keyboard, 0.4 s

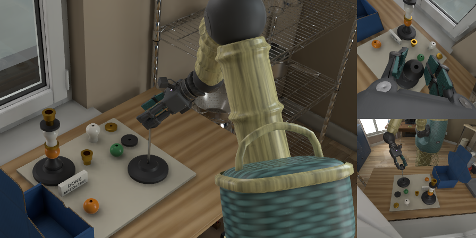R -20 956 1281, -70 71 13, 17 -1 98, 51. Camera 1191, 4 60 80, 100 -7 0

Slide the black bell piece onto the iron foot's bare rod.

> f41 x10
